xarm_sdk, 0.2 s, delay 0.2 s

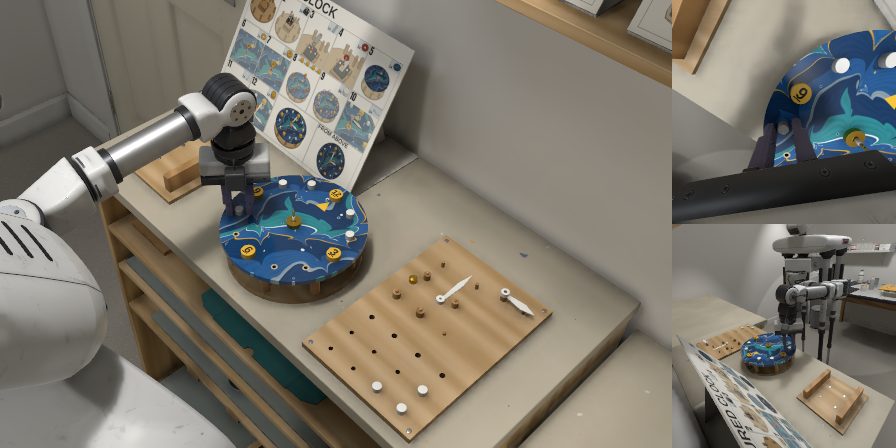R 738 251 67, 0 0 -100, 64 -77 0, 23. Base. Camera 23 -420 1020, 58 39 -72, 57 -82 2
arm.set_servo_cartesian([737.6, 250.7, 67.5, 180.0, 0.2, 39.9])
arm.set_gripper_position(176)
base.move(0.0, 0.0, 0.0)

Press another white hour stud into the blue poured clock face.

arm.set_servo_cartesian([737.3, 251.3, 76.7, 179.9, 0.2, 40.0])
arm.set_gripper_position(194)
base.move(-0.1, 0.0, 0.0)
